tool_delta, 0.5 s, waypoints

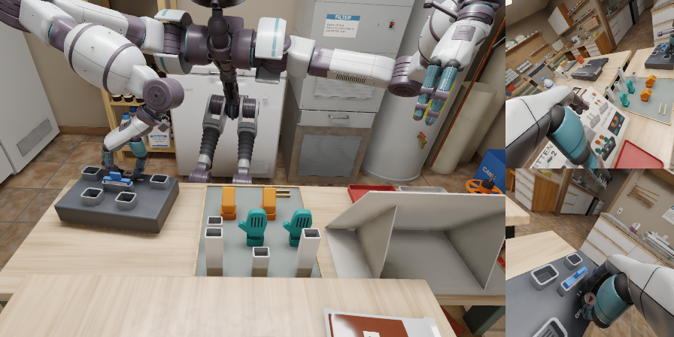R -322 526 673, -3 100 -1, -98 -3 -21, 21, tips 21 38 152, 34 79 154, 9 79 154. L 404 254 623, 0 100 -1, 52 1 85, 119, tips 22 14 152, 30 -130 154, 6 -130 154. Base. Camera 608, 3 59 81, 100 -5 0

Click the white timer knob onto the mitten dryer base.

R500500496500499500487t500499500i500500501m500499500 L500499500 B500500500
